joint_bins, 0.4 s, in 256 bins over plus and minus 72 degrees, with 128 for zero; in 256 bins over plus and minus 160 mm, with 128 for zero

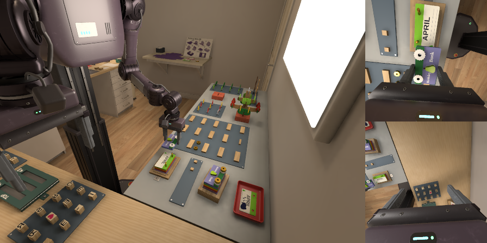R joints -27 128 17 122 -59 20 143, 399 -322 364, 0 0 -100, 0 -100 0, 110. L joints -19 6 -21 106 26 -86 96, 332 148 74, 0 0 -100, -99 -17 0, 56. Torso joints 939. Base. Camera 702 -410 595, -42 74 -53, 86 51 3

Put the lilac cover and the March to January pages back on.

128 128 128 128 128 128 128 255 145 126 107 113 134 126 141 122 128 128 128 128
